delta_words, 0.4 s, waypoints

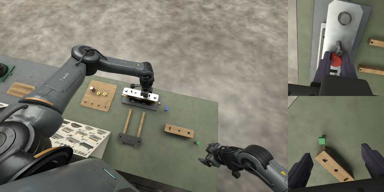R 355 727 -65, 0 100 0, -69 0 -72, 94. L 12 805 325, 0 100 0, -24 0 -97, 23. Base. Camera 939, 0 93 36, 100 0 0

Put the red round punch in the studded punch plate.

R right 0 L down 7 tipaway 0 close 23 B500500500
